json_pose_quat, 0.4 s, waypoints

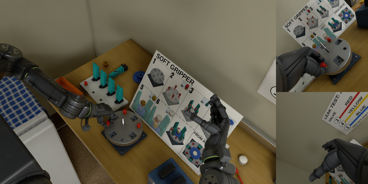R 513 -231 444, 17 97 17, 98 -15 -14, 81, tips 13 -10 103, 18 89 104, 3 90 105, -11 90 102, -24 88 86. L 427 89 86, 6 -8 -100, -97 21 -8, 6, tips 13 -29 104, 19 -48 106, 5 -48 104, -9 -36 47, -18 -35 43. Base. Camera 118 -403 998, 43 45 -78, 72 -69 0
{"right": {"position": [0.513, -0.231, 0.444], "rotation": [0.533, -0.522, -0.375, -0.550], "gripper": 0.081, "thumb": [0.013, -0.010, 0.103], "index": [0.018, 0.089, 0.104], "middle": [0.003, 0.090, 0.105], "ring": [-0.011, 0.090, 0.102], "little": [-0.024, 0.088, 0.086]}, "left": {"position": [0.427, 0.089, 0.086], "rotation": [0.000, -0.625, 0.779, -0.049], "gripper": 0.006, "thumb": [0.013, -0.029, 0.104], "index": [0.019, -0.048, 0.106], "middle": [0.005, -0.048, 0.104], "ring": [-0.009, -0.036, 0.047], "little": [-0.018, -0.035, 0.043]}, "base": [0.000, 0.000, 0.000]}

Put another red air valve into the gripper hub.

{"right": {"position": [0.515, -0.230, 0.443]}, "left": {"position": [0.427, 0.089, 0.077], "rotation": [0.001, -0.626, 0.779, -0.044], "gripper": 0.000, "thumb": [0.014, -0.041, 0.100], "index": [0.019, -0.040, 0.103], "middle": [0.005, -0.044, 0.103]}, "base": [0.000, 0.000, -0.001]}
